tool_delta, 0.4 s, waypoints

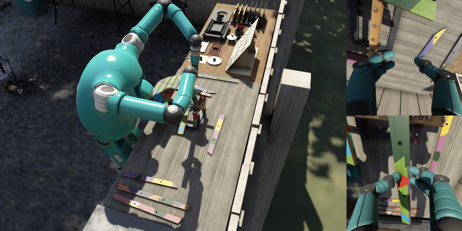R 51 1176 1306, -4 100 1, 98 4 -21, 15, tips 0 -16 144, 12 16 145, -12 16 145. L 106 1183 1627, -1 100 0, 9 0 100, 38, tips 0 29 145, 12 -27 146, -12 -27 146. Base. Camera 2134, -2 69 73, 100 2 0

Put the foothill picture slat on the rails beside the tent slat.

R500500500500500500485t500529483i500480492m500481493 L500500500500500500501t500500500i500500500m500500500 B468561455
